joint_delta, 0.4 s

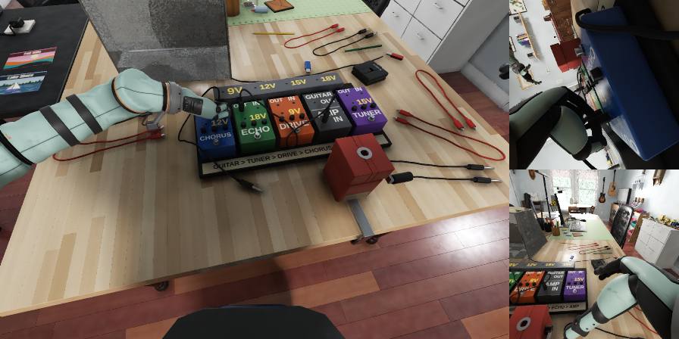R joints 97 131 -80 124 -67 44 -153, 441 -373 269, 17 62 -76, 96 -27 0, 81, tips 13 -10 103, 18 89 104, 3 90 105. L joints 70 53 -58 87 -69 37 48, 632 66 78, 75 -42 -51, 49 87 0, 2, tips 13 -29 90, 15 -48 92, 5 -38 53. Torso joints 163. Base. Head -1 44. Camera 191 -3 473, 54 -2 -84, -2 -100 0

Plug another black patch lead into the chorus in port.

R502504500502502501498500 L506505497508496497510498t505476483i506524481m500500500 B500500500
